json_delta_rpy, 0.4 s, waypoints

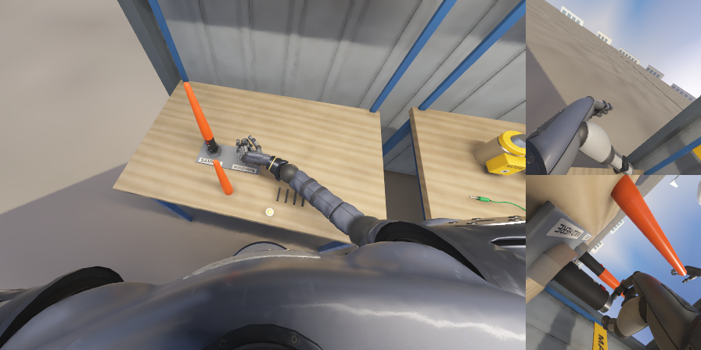R 566 0 149, 96 25 15, -25 97 0, 20, tips 15 22 124, 15 70 126, 7 44 66, -10 42 59, -22 41 53. L 423 456 610, 93 -15 -34, -17 -98 -3, 96, tips 15 12 123, 21 -106 124, 4 -106 125, -13 -107 122, -28 -104 102. Base. Head -8 64. Camera 112 -8 747, 44 -6 -90, -14 -99 0

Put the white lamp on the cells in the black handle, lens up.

{"right": {"position": {"x": -3.1, "y": -1.5, "z": 1.5}, "rotation": {"roll": -0.4, "pitch": 1.1, "yaw": 0.0}, "grip": 0.25, "thumb": {"thumb_x": 0.0, "thumb_y": -5.0, "thumb_z": 0.0}, "index": {"index_x": 0.0, "index_y": 6.0, "index_z": 0.0}, "middle": {"middle_x": -0.7, "middle_y": -0.4, "middle_z": 6.3}, "ring": {"ring_x": 0.0, "ring_y": -0.8, "ring_z": 6.1}, "little": {"little_x": 0.5, "little_y": -1.2, "little_z": 5.2}}}
